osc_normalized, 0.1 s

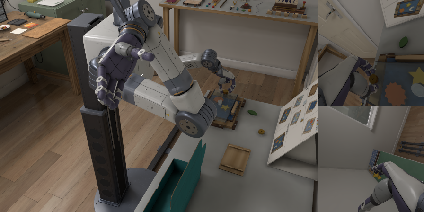R 300 -534 644, 66 -75 5, -62 -58 -53, 96, tips 15 -12 123, 21 106 124, 4 106 125, -13 107 122, -28 104 102. L 420 387 53, 0 0 -100, -85 -53 1, 30, tips 15 -25 125, 24 -69 125, 6 -70 125, -10 -40 66, -21 -39 59. Base. Camera 524 -985 940, -27 76 -59, 95 31 -3

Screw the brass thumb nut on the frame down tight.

[0.000, 0.000, 0.000, 0.000, 0.000, 0.000, -1.00, 0.000, 0.000, 0.000, 0.000, 0.000, 0.000, 0.000, 0.000, 0.000, 0.000, 0.000, 0.000, 0.000, 0.000, 0.000, -0.003, -0.002, 0.003, 0.003, -0.002, 0.129, 0.54, 0.000, -0.009, 0.000, 0.000, 0.011, 0.000, 0.000, 0.013, 0.000, 0.000, 0.000, 0.000, 0.000, 0.000, 0.000, 0.000, 0.000, 0.000]
